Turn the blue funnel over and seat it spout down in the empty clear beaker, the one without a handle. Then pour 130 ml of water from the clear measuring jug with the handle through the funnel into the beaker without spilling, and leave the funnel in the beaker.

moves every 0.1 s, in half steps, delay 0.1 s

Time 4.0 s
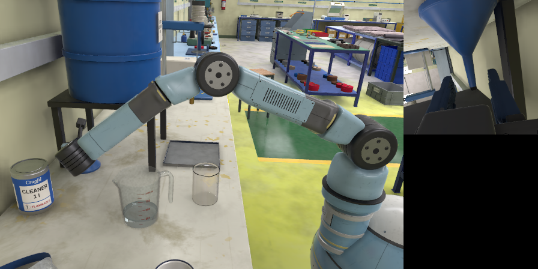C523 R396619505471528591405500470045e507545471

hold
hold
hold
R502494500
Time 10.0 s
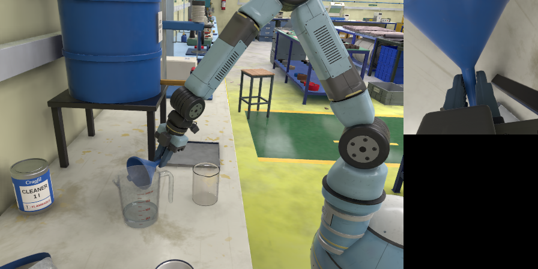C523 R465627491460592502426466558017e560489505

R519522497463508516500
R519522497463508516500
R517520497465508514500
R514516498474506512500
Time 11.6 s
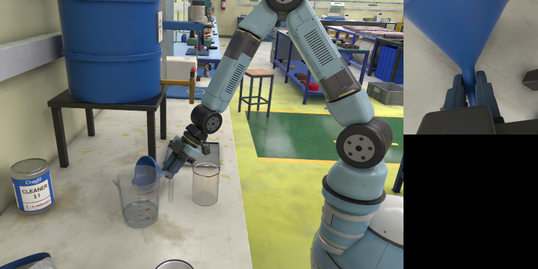C523 R470638490445579474436480574017e558495519

R500512502502498500511
hold
R500500500
hold
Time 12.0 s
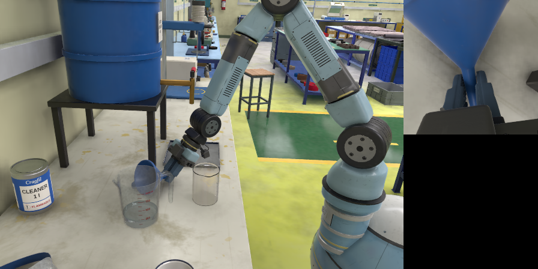C523 R470640490445580474435479573022e555496518

hold
hold
hold
hold
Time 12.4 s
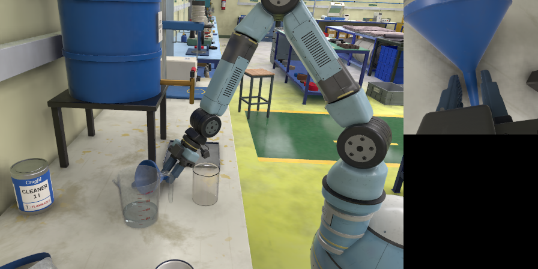C523 R470641490445580474435479573028e555496518

R513480504
R523462510500502498500
R523452508505508493500
R514458502508516487500
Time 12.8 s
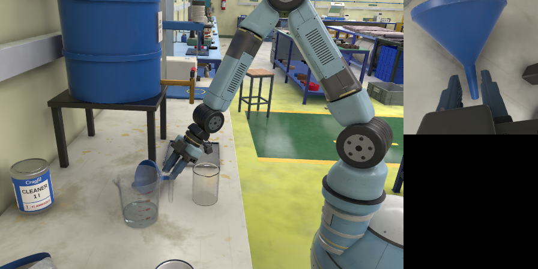C523 R472637491445580475436479574028e559494519

R503464492511522484500
R495470491514526480507
R491472484514526478500
R494472487514528478500
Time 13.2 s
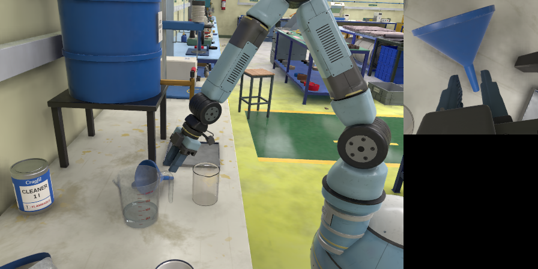C523 R473629490454588491446480582028e564487507

R494472487516528478500
R493472484516528478500e490496450
R492472486514528476500e486502465
R494472489514528476500e481506468
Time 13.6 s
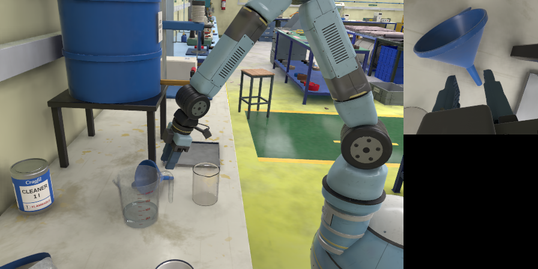C523 R472624487468594508460479589035e563485495

R495472485516526478500e480508466
R496472485516526478500
R495472485514528478500
R495472485514528478500
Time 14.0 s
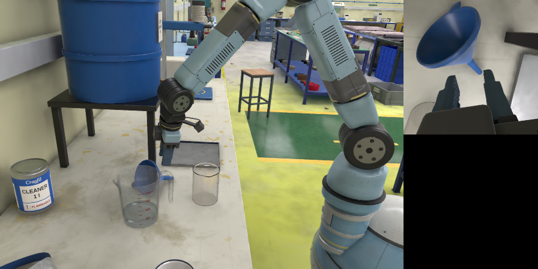C523 R470619484487597522475475593035e559486488

R492474486516526478500
R490478488516526478500
R487484492514528478500
R485486493514528478500
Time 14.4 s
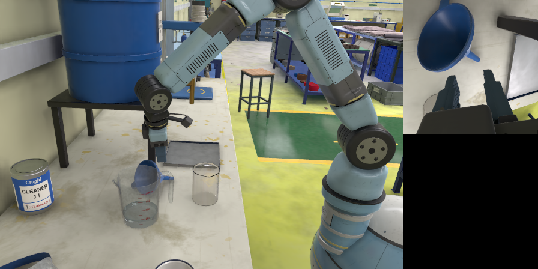C523 R468614481508594533489468594035e551491483

R481490495516528478500
R478494496516528478500
R474498498514528478500
R471500501514528480500
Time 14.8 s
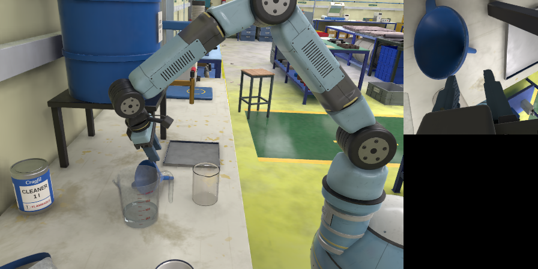C523 R464613480530587539502459591035e539500479

R469504501516528480500
R467506502516528478500
R467510502514528478500
R469508505514526480500
